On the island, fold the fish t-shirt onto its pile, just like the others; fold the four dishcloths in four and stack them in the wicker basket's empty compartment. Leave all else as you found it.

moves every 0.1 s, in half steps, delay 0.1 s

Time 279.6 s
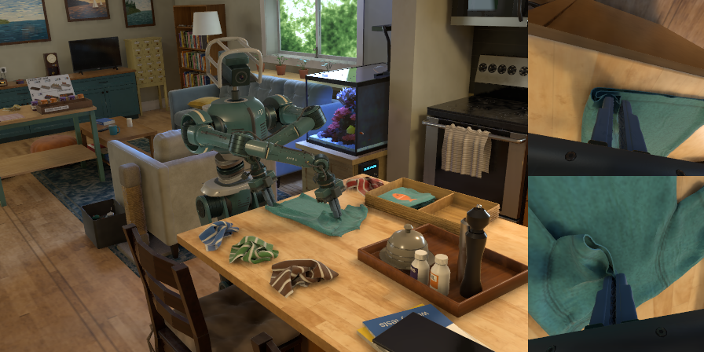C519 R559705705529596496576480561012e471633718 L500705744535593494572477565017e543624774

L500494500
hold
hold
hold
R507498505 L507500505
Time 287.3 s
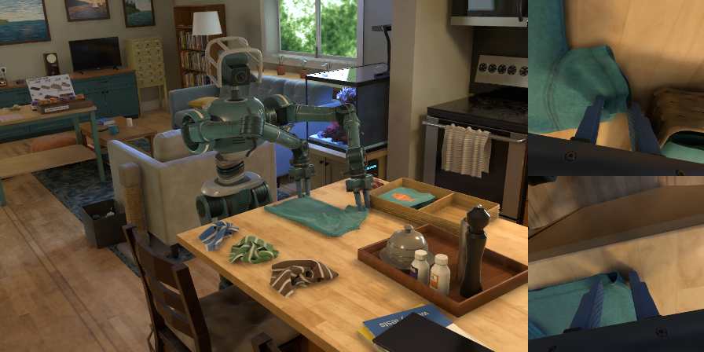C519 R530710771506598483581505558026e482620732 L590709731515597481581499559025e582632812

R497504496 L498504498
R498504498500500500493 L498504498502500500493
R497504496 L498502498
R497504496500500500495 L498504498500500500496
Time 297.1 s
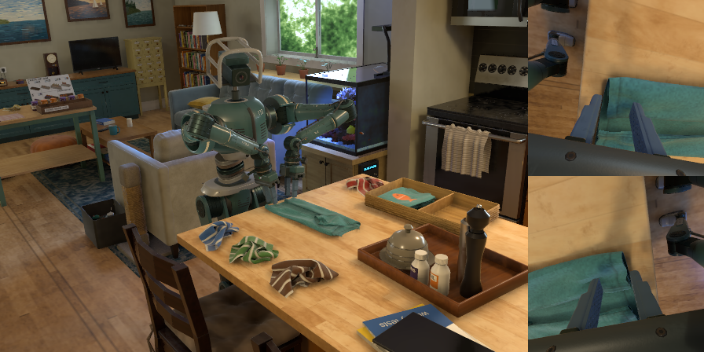C519 R496705746519598500443510582036e438612704 L518705761494598482560489421036e580627810

R500524498 L500522500e494506491
R500522500 L500520500
R500514500 L500510500
hold
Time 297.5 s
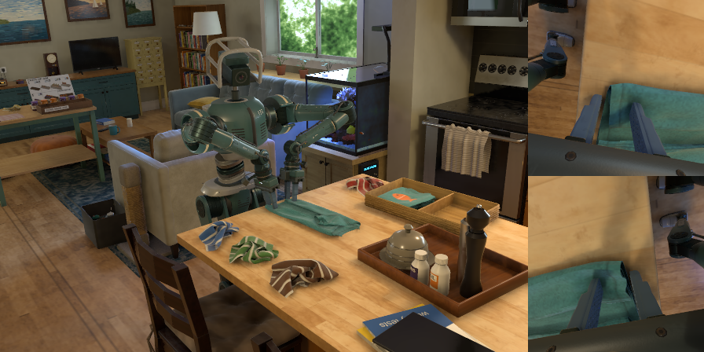C519 R496710746519598500443511581036e439614704 L518709761494598482560489421036e580628809

hold
R502506498500500500492 L502500498500500500492
L501500496
R505504493 L503500495
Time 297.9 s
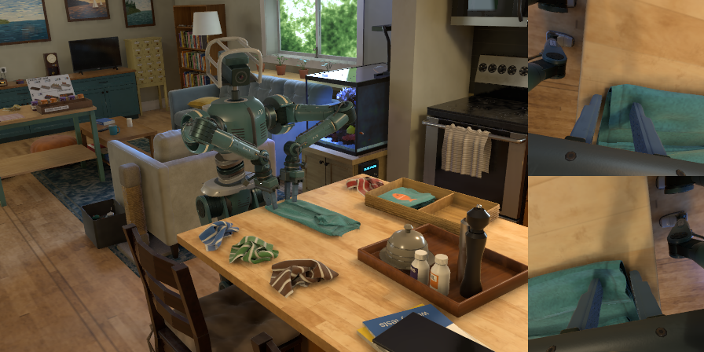C519 R496710746518598501443510581028e439615704 L518709761494598482560489421032e580628809

R505504493500500498492 L503500495502500500492
R507504493 L503500495
R503504495500500500492 L503500495500500500492
hold
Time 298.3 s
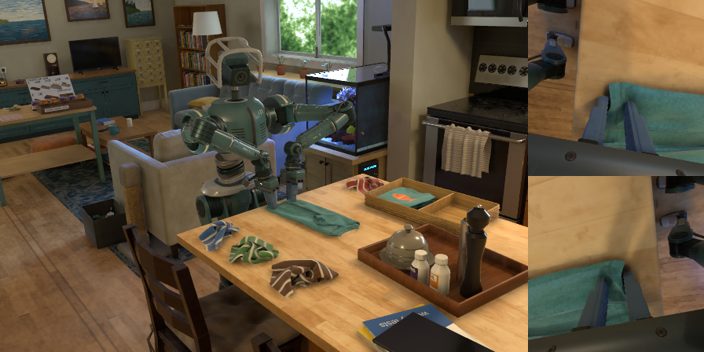C519 R497710745519598500443511581017e439615704 L519709760494598483560490421017e580628809

R502504498500500500494 L502502498500500500495
L502502498
R500504500500500500497 L502502500500500500497
hold
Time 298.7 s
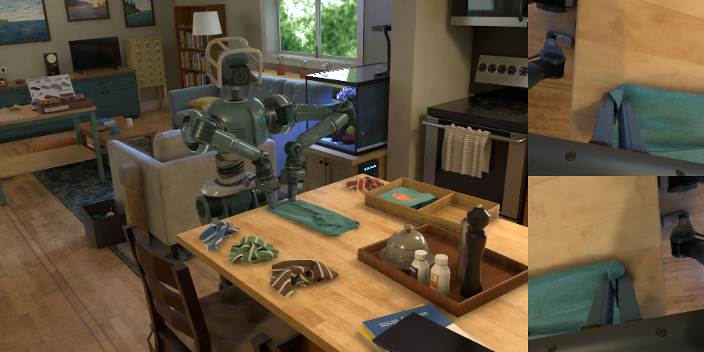C519 R497710744519598500443511582006e439615704 L519709760494598482560489421004e580628809

R498506500502500500497 L500502500500500500497
hold
R498504500500500502500
hold
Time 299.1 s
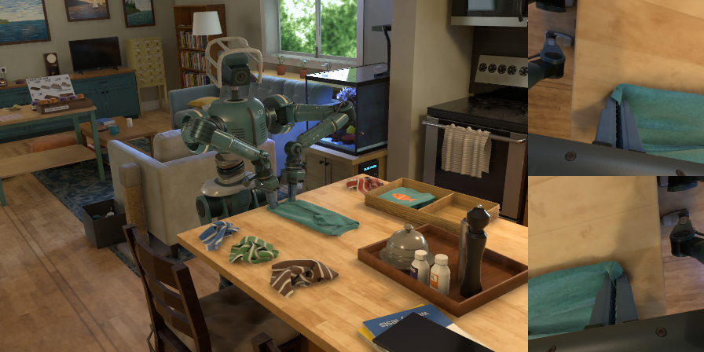C519 R497710744520598500443511582004e438615703 L519709760494598482560489421003e580628809

R500506500
R498502500 L500498502
R493490507500500500500 L496488509
R487476517498500498500 L489476516498500498500
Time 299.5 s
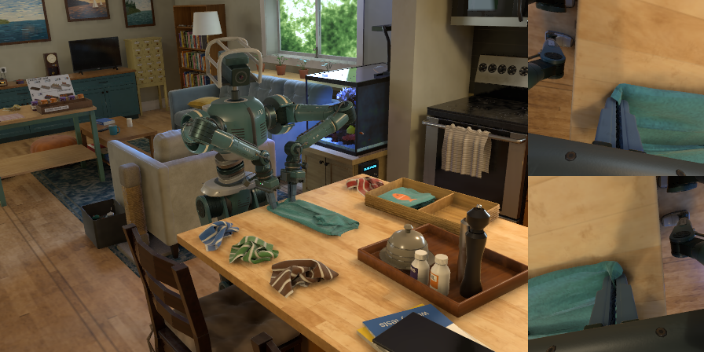C519 R497709744519598500443511582004e438614704 L519708760494598482560489421003e580628809

R484466522495500497500 L486470521495498497500
R484466522495500497500 L484468523
R484468522497500496500 L484470523498500498500
R480468522496500499500 L483470526497500496500
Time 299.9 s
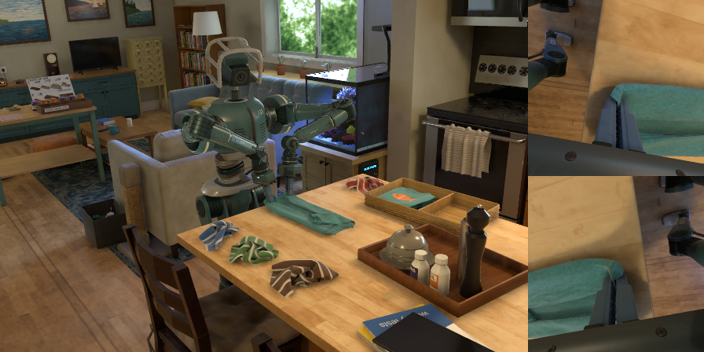C519 R494702749521598497444514581004e436609705 L516702765496598480560486421003e580624810

R478470525496500499500e500470510 L481468526495500497500
R479470527495502497500 L481468526495500497500
R481470526 L481470526
R480470524498500498500 L483472526498498498500
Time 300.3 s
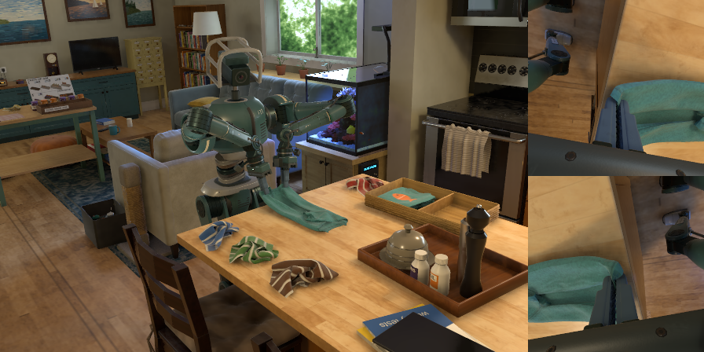C519 R489695755523597494445518581004e436604707 L512695771498597477560482422003e579620809

R487478517 L485478519498498498500
R494490509 L492488510
L498496502
hold
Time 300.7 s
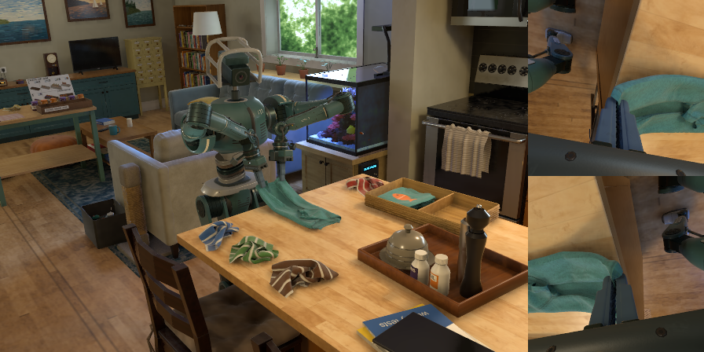C519 R487691758524597494445519581004e436601708 L509691774499597475560481423003e578617809

hold
hold
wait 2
R503482495505500505500 L504482497507502503500
R507462493512498510500 L509464492514504507500
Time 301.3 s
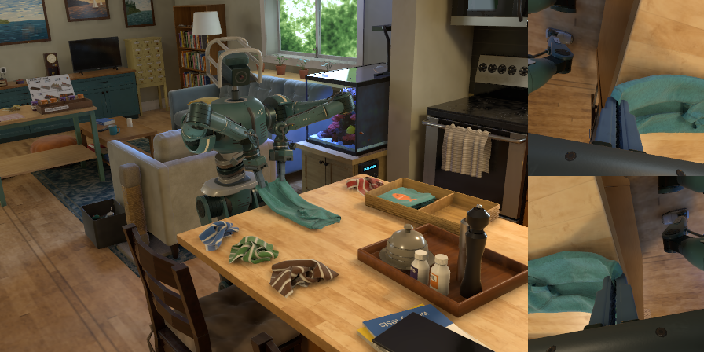C519 R487691758523597494444518581004e435601708 L509690774499597476560482422003e579617810

R507454493517496513500 L510456490516504511500
R507456493517496513500 L509456492516502511500
R505456493512496510500 L507456493512502508500e502480518
R503456495509498506500 L505456493509502506500
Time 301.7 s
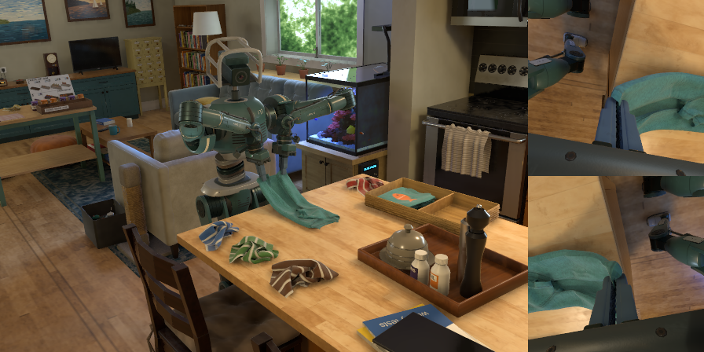C519 R489681756515599506442504581004e427600707 L511680772490599488560496420003e580613815

R503456495507498505500e480488504 L505456495509502504500
R503460493505498505500 L505460495507502505500
R501474496505500503500 L504476497
R500492500502500502500
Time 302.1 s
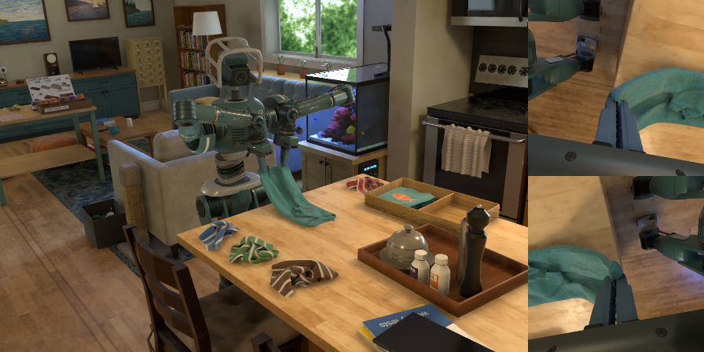C519 R490672754511599511441498580004e423598708 L512671771486599493558503419003e580611817

R500500500
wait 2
L500500500
R500502498
hold
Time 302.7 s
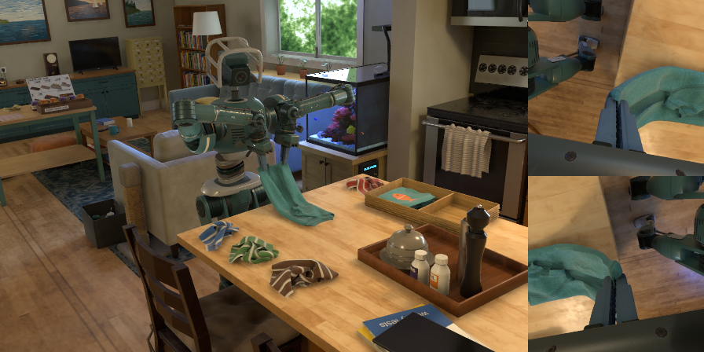C519 R490672754511599512441497580004e423598708 L512671771486599493558503419003e580611817

hold
hold
R515494481502500502500 L517496480504500501500
R528486464505500505500 L531490461507500503500
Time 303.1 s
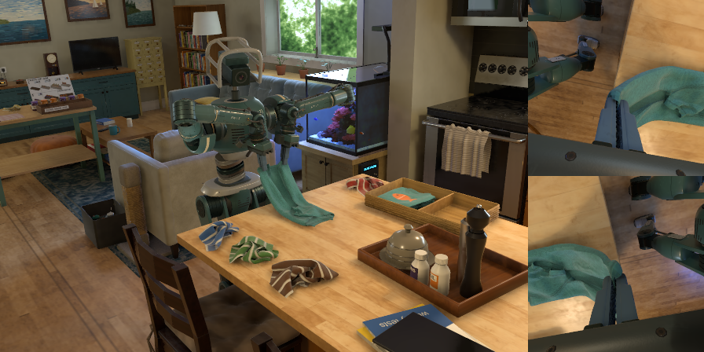C519 R491671753511599512441496580004e423599707 L513671769486599494558504419003e580611817

R532484457507498505500 L536490454507500505500
R532486457505498505500 L536492456505500505500
R531492459505498503500e514506499 L533494459505502503500
R531498461502500502500 L531498461e496502489
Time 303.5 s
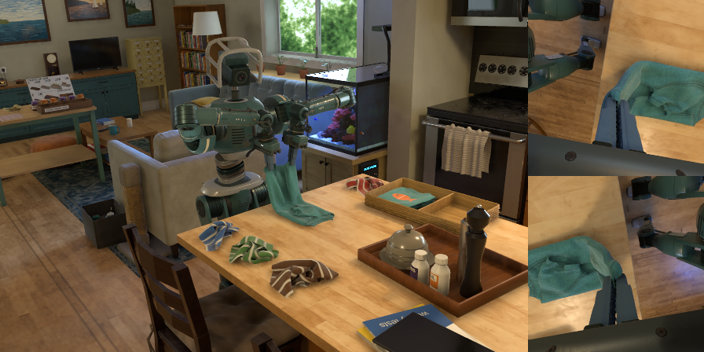C519 R498669743507598517440490579004e426602706 L521669759482598499557510419003e580614815

R531500461502500502500 L529502462502500502500e495502487
R529502462505500503500 L529502462503500504500e495506485
R529502462505498503500 L531502461505500503500
R529502462 L531504461504500501500
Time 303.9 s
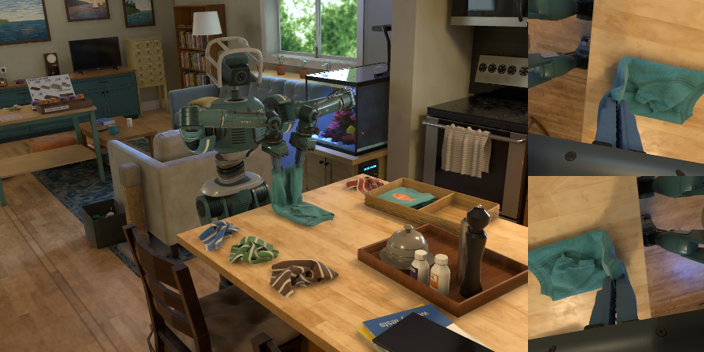C519 R505669734505598520440487579004e430604705 L527669751479598502557513419003e579615812

R530508464502500502500 L529510462502500502500
R531514463503500504500 L529516462502500502500
R531518461503500504500 L529520462504502501500
R529520462505500503500 L529520462505502503500
